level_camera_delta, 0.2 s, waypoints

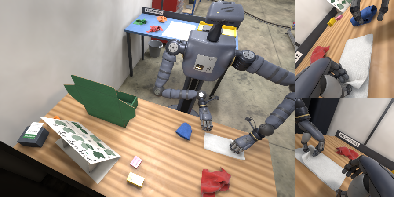R 443 896 510, 21 90 -38, -7 -37 -92, 40, tips 15 19 124, 21 75 125, 4 75 125, -12 75 122, -28 77 109. L 599 946 388, -6 100 -2, 93 7 36, 14, tips 15 -32 124, 21 -62 125, 4 -61 125, -13 -61 122, -28 -63 109. Base. Camera 962, 2 76 65, 100 -2 0

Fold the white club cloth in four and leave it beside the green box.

R500500500500500500499t500500500i500500500m500501500r500500500l500500500 L500501500500500500501t500500500i500500500m500499499r500500500l500500499 B500500500
